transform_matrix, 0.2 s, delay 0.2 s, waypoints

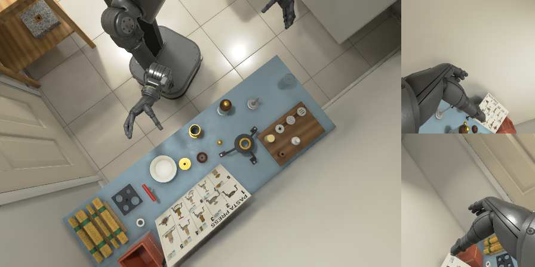R 365 -502 460, 71 -70 -2, -67 -68 30, 81, tips 13 -10 103, 18 89 104, 3 90 105, -11 90 102, -24 88 86. L 559 53 435, 5 -100 -6, -99 -6 13, 81, tips 13 10 103, 18 -89 104, 3 -89 105, -11 -90 102, -24 -88 86. Base. Camera 554 -487 1255, -4 8 -100, 88 48 0
right matrix: 0.223 -0.669 0.709 0.365 0.198 -0.681 -0.705 -0.502 0.954 0.298 -0.019 0.460; gripper: 0.081; thumb: 0.013 -0.010 0.103; index: 0.018 0.089 0.104; middle: 0.003 0.090 0.105; ring: -0.011 0.090 0.102; little: -0.024 0.088 0.086
left matrix: 0.135 -0.990 0.048 0.559 -0.055 -0.056 -0.997 0.053 0.989 0.132 -0.062 0.435; gripper: 0.081; thumb: 0.013 0.010 0.103; index: 0.018 -0.089 0.104; middle: 0.003 -0.089 0.105; ring: -0.011 -0.090 0.102; little: -0.024 -0.088 0.086
base: 0.000 0.000 0.000

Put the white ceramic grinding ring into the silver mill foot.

right matrix: 0.223 -0.669 0.709 0.364 0.198 -0.681 -0.705 -0.499 0.954 0.298 -0.019 0.462
left matrix: 0.135 -0.990 0.048 0.558 -0.055 -0.056 -0.997 0.056 0.989 0.132 -0.062 0.436
base: 0.007 -0.009 -0.014
